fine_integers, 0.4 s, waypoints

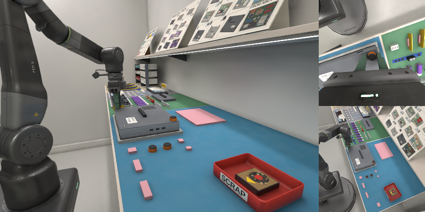R 357 240 63, 0 0 -100, 23 97 0, 31. Base. Camera 322 -582 256, 27 93 -24, 96 -29 -3
35697,23965,6307,3595,31180,39,3121,0,0,0

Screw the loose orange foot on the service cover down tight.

35711,23990,6303,-11523,29220,-80,3121,-9,6,0
